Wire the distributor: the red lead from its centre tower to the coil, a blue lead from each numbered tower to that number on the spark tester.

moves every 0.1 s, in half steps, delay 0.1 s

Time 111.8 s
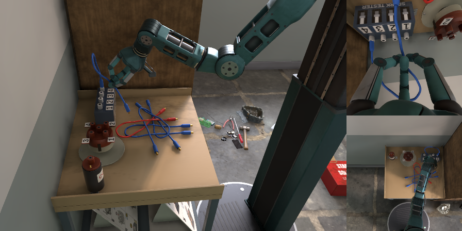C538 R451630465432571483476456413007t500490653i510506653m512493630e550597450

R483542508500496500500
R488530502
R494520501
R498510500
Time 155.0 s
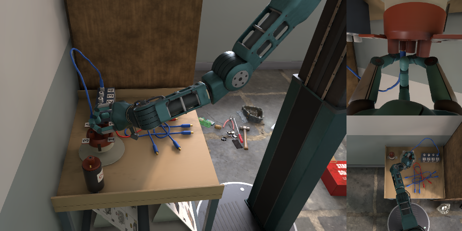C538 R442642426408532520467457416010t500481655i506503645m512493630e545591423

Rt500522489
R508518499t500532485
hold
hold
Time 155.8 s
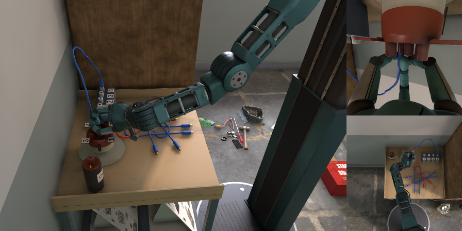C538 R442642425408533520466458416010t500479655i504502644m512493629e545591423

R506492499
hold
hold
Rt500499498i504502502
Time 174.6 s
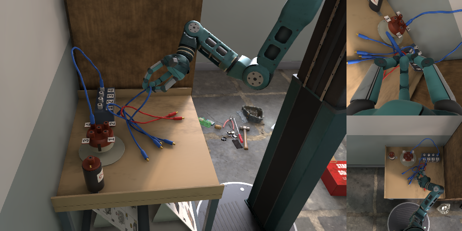C538 R488627451425560473451477584006t500491652i510506653m512493630e578608452

R554502443505490493500
R554504441505492495500
R553502441505492495500
R554502441505490495500
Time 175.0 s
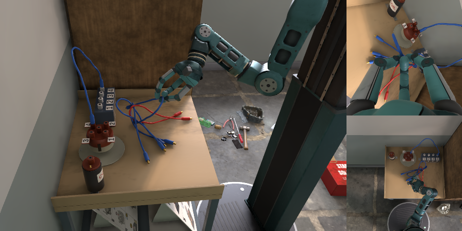C538 R499628439430565471445477580006t500491652i510506653m512493630e587609447

R554502441505490493500
R554504441505490493500
R554504441505492495500
R554504441505492495500
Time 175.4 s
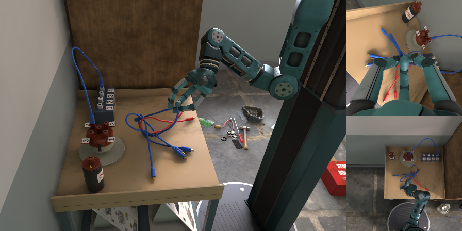C538 R510628427435569470439476576006t500491652i510506653m512493630e596609443

R554504441505490495500
R552502443503490494500
R545502450503492494500
R538502459503494494500
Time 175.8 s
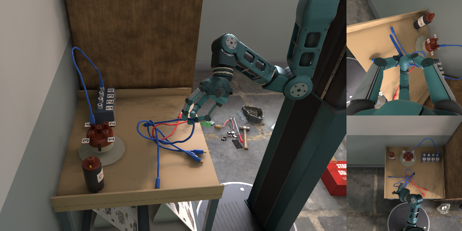C538 R521629415439573469434476571006t500491652i510506653m512493630e605609444

R526502471503496496500
R517502482
R507500491
hold
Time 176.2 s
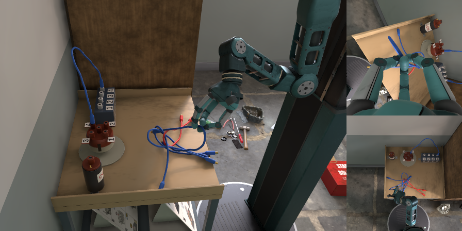C538 R527630409442575468432476569006t500491652i510506653m512493630e609608446

hold
hold
R497506504500498500500
R497514508
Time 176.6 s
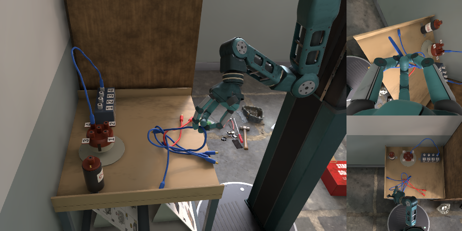C538 R527630408442575468431476569006t500491652i510506653m512493630e609608446

R494526513500496498500
R489538519500494498500
R485550524500492500500
R482558528500492500500
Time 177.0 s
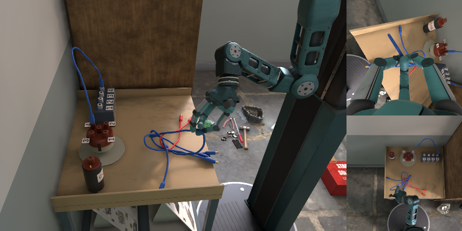C538 R526636411444575466429477566006t500491652i510506653m512493630e608608445

R482560532502492500500
R480560532502492500500
R480560532502492500500
R481558534502492500500
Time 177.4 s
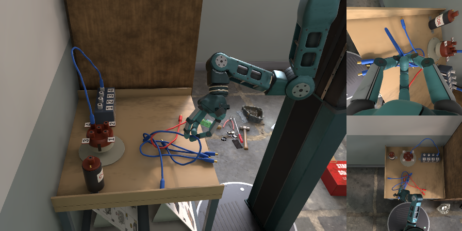C538 R522648417446575463425476562006t500491652i510506653m512493630e606609443

R483550534502494502500
R487542537503494505500
R489528539505494509500
R490518541507492511500
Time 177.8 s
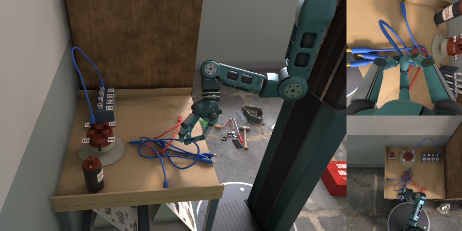C538 R519658424446574461422473557006t500491652i510506653m512493630e601609442

R492512543507494511500
R494510544507494511500
R495506538507494511500
R494504531507496511500
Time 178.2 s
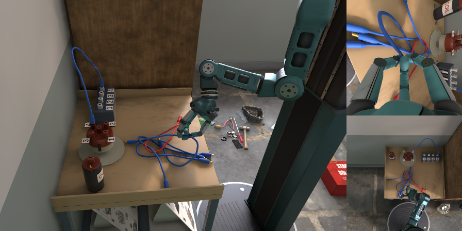C538 R518660433442571460422465552006t500491652i510506653m512493630e599609442

R495504522505498507500
R498504514503498505500
R499502506
hold
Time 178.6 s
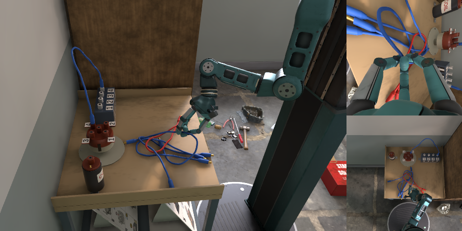C538 R517661437439569461423459549006t500491652i510506653m512493630e598609442

hold
R499498508
R498498516502502502500
R496496530503504505500
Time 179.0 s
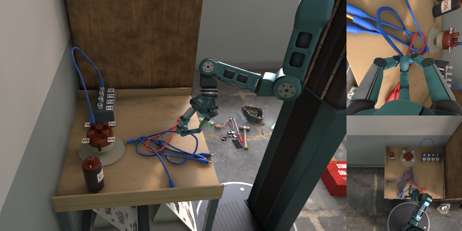C538 R517661438439569461423459549006t500491652i510506653m512493630e598609442

R494494542505506507500
R492492555507508509500
R492492561507510511500
R490494561507508511500
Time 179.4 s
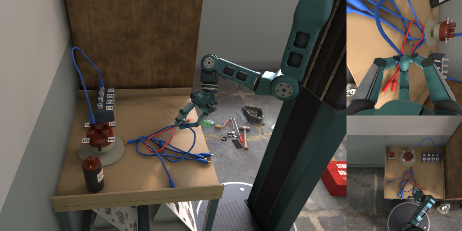C538 R515659447434567466428453551006t500491652i510506654m512493630e597609442

R488496561507506507500
R486496559507506505500
R484498556505504505500
R483500554506504503500
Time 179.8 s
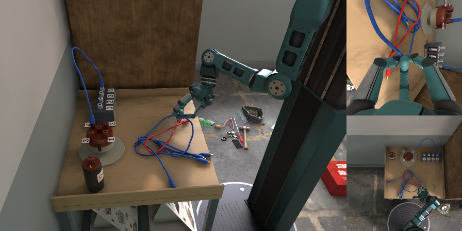C538 R513658460429564472432447552006t500491652i510506654m511493630e594610444

R483500554
R483500548504502503500
R484500542504502503500
R490500531
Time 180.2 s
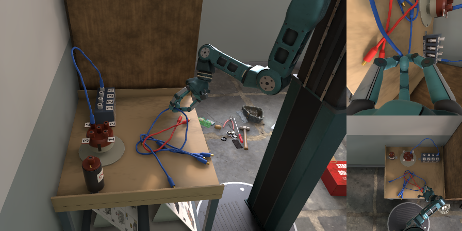C538 R509658470427563474434445551006t500491652i510506654m511493630e588609449

R493498519504502501500
R499500508
R499500504
hold
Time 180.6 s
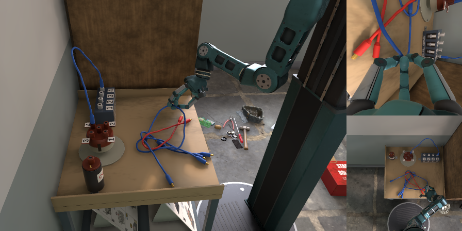C538 R508658474427564476435444550006t500491652i510506654m511493630e586609451

hold
R496496501500504500500
R491494505500508500500
R483488510500512500500
R476484513500518500500
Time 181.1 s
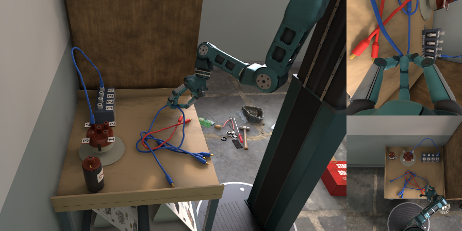C538 R507658474426564478436444552006t500491652i510506654m511493630e586609451

R467478518500524500500
R463474519500528500500
R461470521500530502500
R463468517500528502500
